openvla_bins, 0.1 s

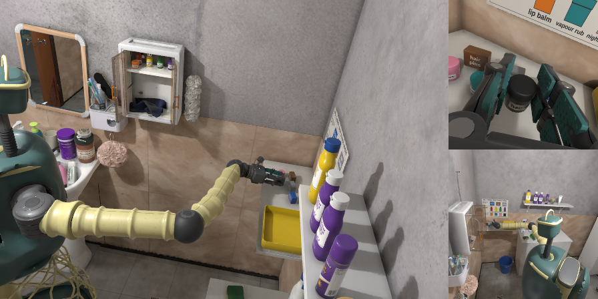R 263 140 1701, 92 22 32, 15 56 -81, 31. Base. Camera 2110, 11 -83 -55

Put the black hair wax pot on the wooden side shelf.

133 136 134 128 129 129 60 128 128 128
